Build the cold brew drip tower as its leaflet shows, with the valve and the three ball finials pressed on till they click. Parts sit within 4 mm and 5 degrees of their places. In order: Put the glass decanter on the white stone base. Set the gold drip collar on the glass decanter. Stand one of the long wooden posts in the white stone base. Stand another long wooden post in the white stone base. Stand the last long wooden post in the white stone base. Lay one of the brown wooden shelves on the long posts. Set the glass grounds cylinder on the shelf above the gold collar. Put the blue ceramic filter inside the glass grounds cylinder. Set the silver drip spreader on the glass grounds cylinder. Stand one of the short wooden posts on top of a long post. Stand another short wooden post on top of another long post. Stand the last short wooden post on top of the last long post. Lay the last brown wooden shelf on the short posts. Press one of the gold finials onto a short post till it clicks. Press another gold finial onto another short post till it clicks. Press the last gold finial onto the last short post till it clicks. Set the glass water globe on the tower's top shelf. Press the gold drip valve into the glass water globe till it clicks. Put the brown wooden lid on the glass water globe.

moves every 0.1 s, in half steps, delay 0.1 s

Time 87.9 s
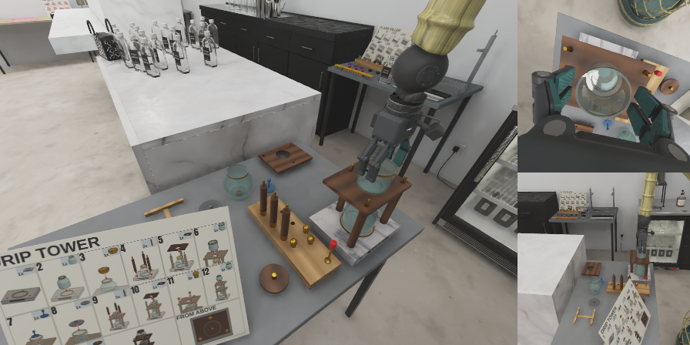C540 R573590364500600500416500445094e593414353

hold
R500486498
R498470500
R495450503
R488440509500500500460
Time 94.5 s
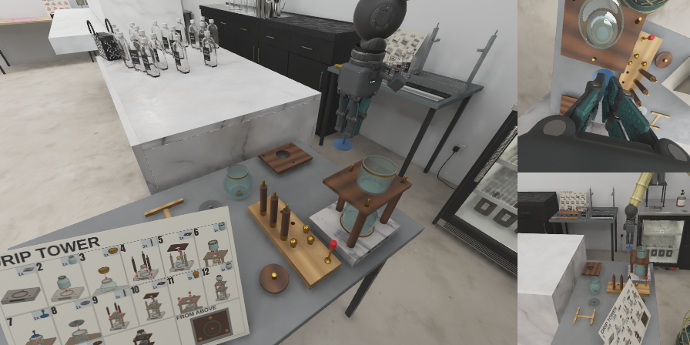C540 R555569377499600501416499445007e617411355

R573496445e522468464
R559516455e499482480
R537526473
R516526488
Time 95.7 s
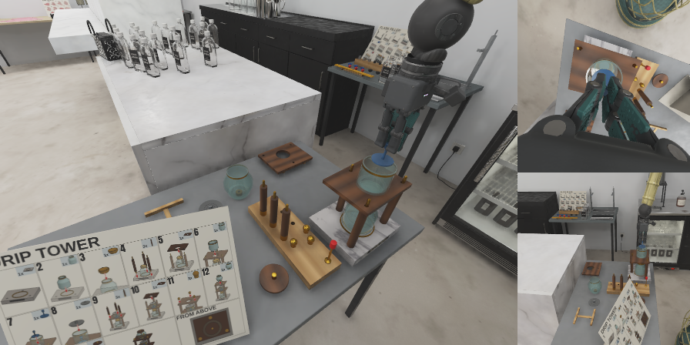C540 R573573364500600500416500445007e617404348

R498540499
R500542498
R500544498e447526517
R500544498e444530516
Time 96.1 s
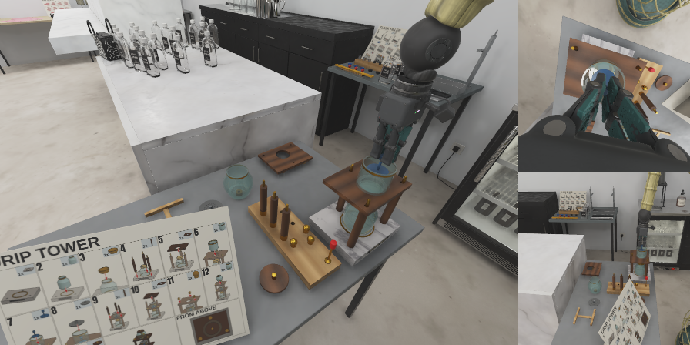C540 R572582364500600500416500445007e605409351

R500542500e439528511
R500534500e446524505
R500526498
R500514498
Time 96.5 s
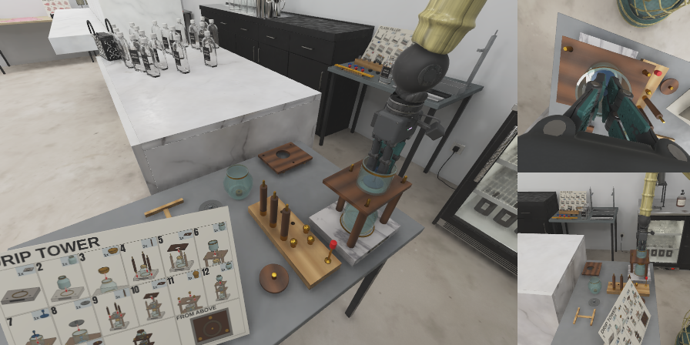C540 R572591364500600500416500446007e593415354

hold
hold
hold
hold
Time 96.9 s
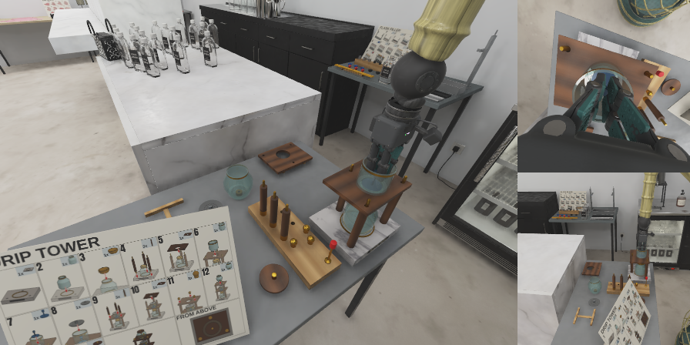C540 R572593364500600500416500446007e589416354

R500502498
R500504498
R500506500
R500510500
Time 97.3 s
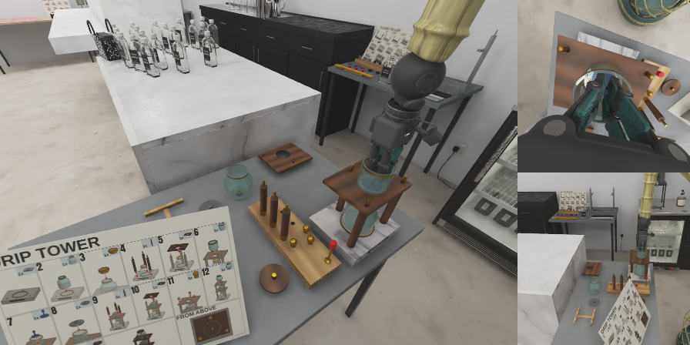C540 R572593363500600500416500446007e588417354

R500510498
R500508498
R500504498500498500500
R500498498500500500500
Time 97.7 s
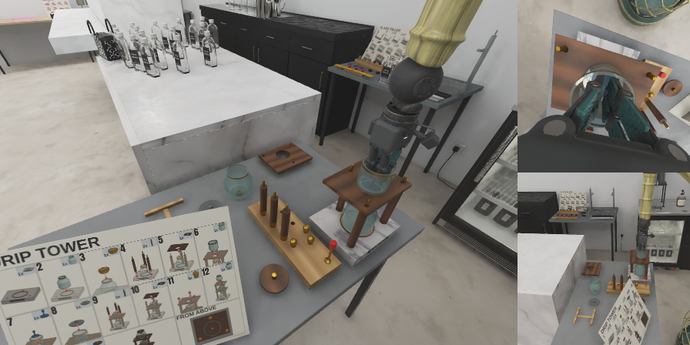C540 R572596364500600500416500446007e585418354

hold
hold
hold
hold
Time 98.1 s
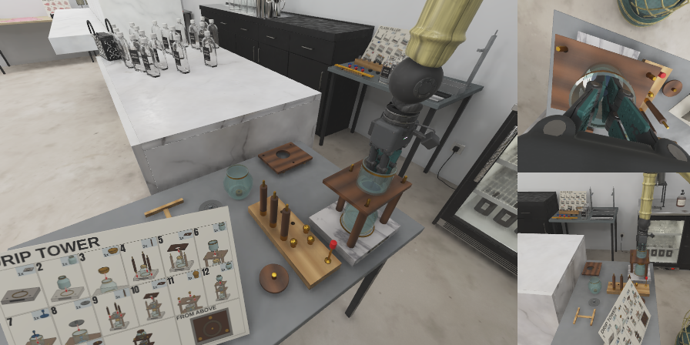C540 R572595364500600500416500446007e585418354

hold
R500500500500500500510
hold
hold
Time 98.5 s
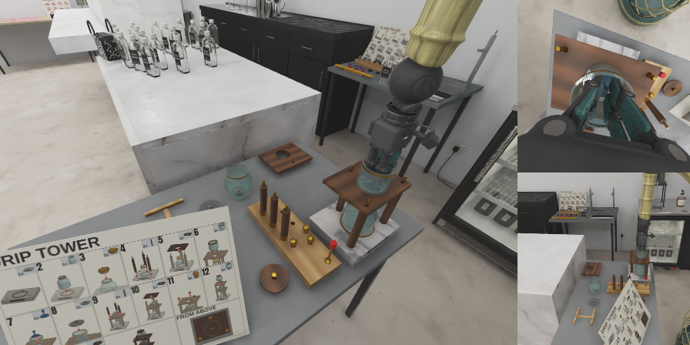C540 R572596364500600500416500446018e585418354

hold
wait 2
R500486498
R500470498
R502444500
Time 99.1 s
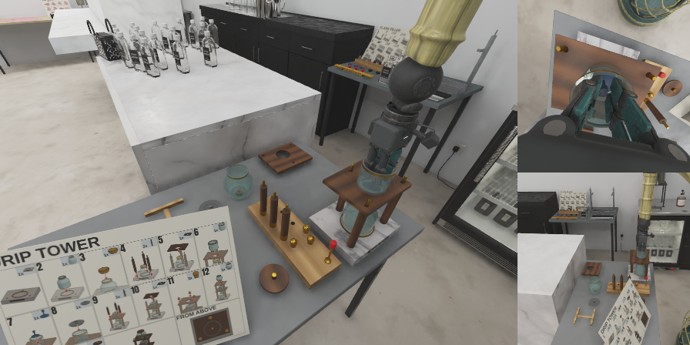C540 R572595364500600500416500446017e587417354

R500426500
R486426501
R466442504500500500517e570478491
R434466510e523498503
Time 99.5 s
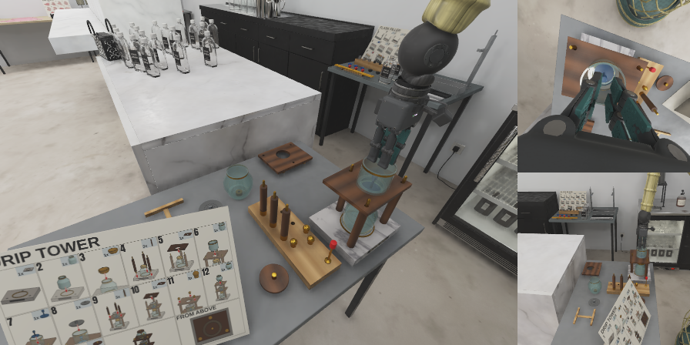C540 R571580364500600500416500445017e606408351

R409488516e481516513
R397504517e455528519
R397514515e444536522
R399520515e437540522
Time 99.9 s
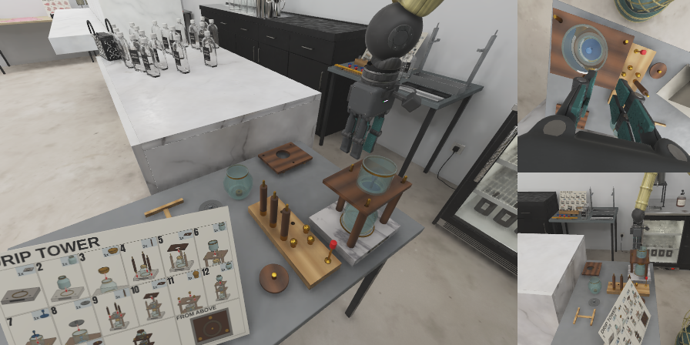C540 R554576367500600500416500445034e604410353

R401524516e433544521
R401530516e433546521
R401534516e432550519
R401536516e432552515
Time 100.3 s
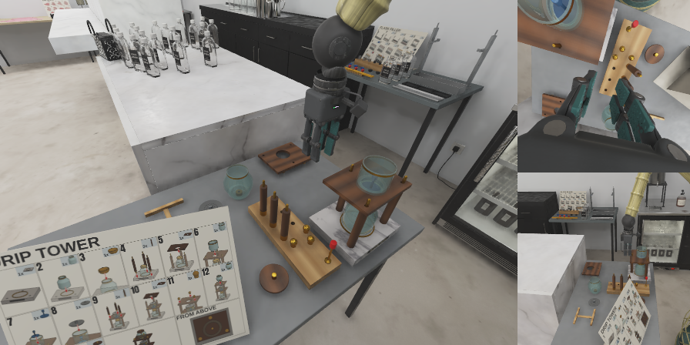C540 R532582371501600500416501446034e590420357

R403536516e435554514
R405540515500498502500
R407542515
R407544515
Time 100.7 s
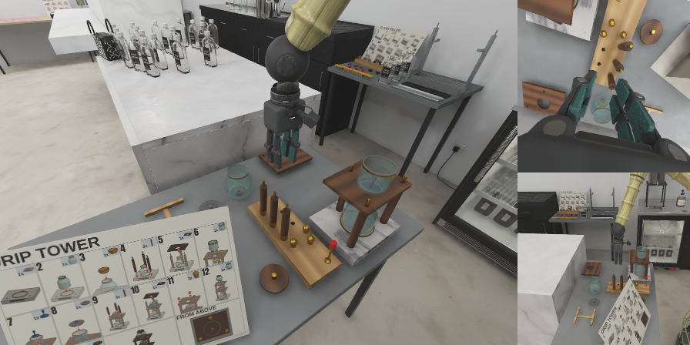C540 R511590375501600500416501445034e575432361

R407546515
R407548515e439570505
R409550514e441574504
R411554516e440578500
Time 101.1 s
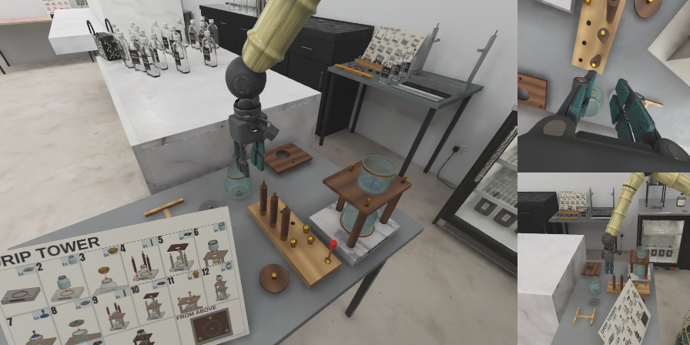C540 R490600378501600499416501445034e561447362

R413558515e441582496
R419564514
R422568511
R431576511
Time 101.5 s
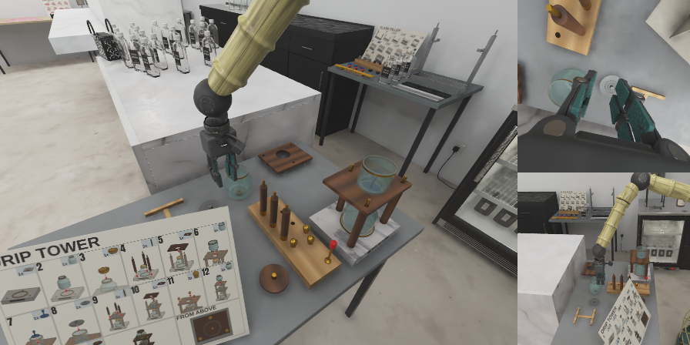C540 R471612382501600499416501445034e548465361

R440582508
R456582507
R472572505e478576493
R488554503
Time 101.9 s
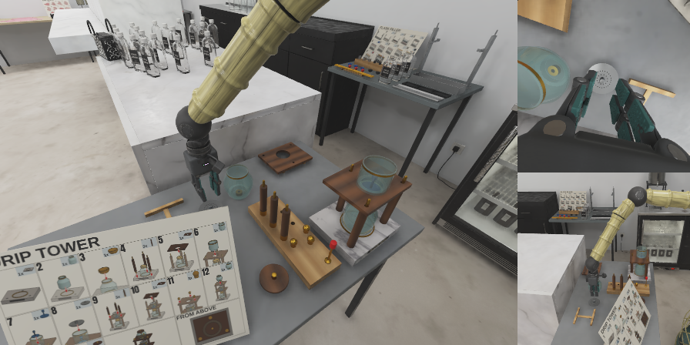C540 R458629384501600499416501445034e537486358

R496534501
R500516500
R500504500
hold
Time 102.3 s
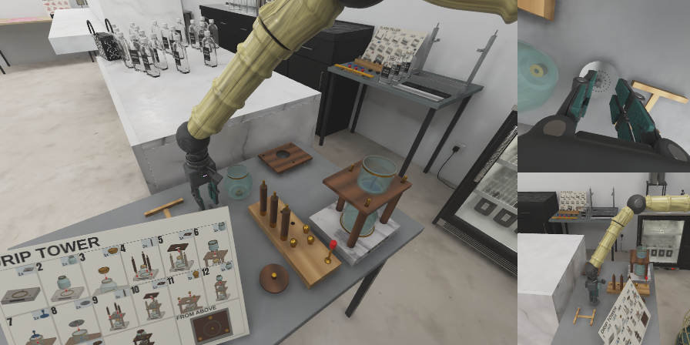C540 R457638385501600500416500445034e535494358

hold
R503508505
R506518509
R506530509
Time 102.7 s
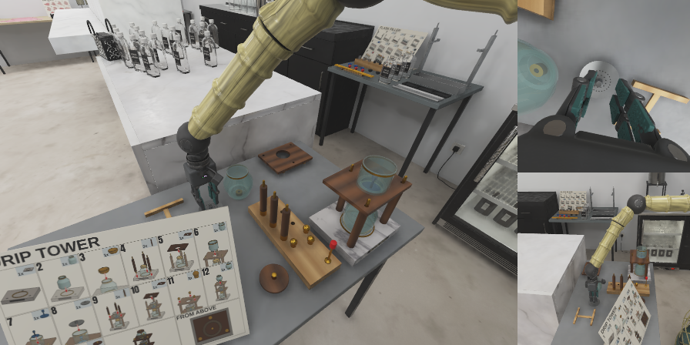C540 R457638385500600500416500445034e535495358

R506536507
R503532503
R500520500
R500510498
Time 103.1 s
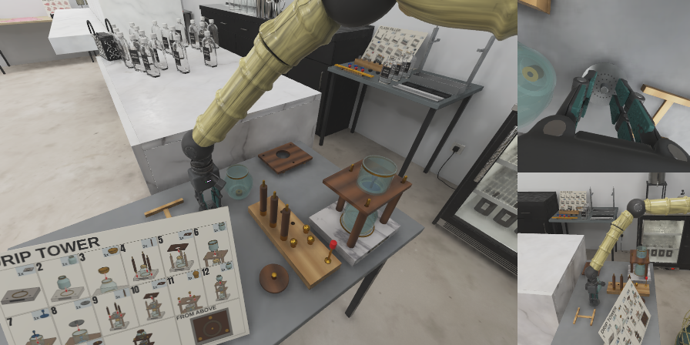C540 R458646387500600500416500445034e535502358

hold
hold
R500498500500500500466
hold
